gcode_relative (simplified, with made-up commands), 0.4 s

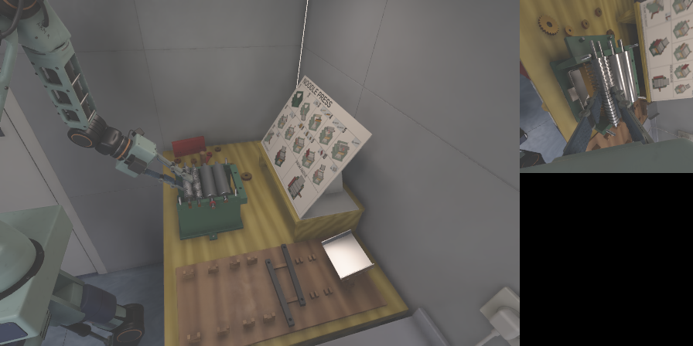R 377 268 153, 71 0 -70, 70 -1 71, 24. Base. Camera 406 -412 700, 24 75 -62, 96 -27 4

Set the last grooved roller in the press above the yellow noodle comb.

G91 G1 X-0.4 Y-0.2 Z-10.9 A-0.6 B0.5 C0.0 S12.1
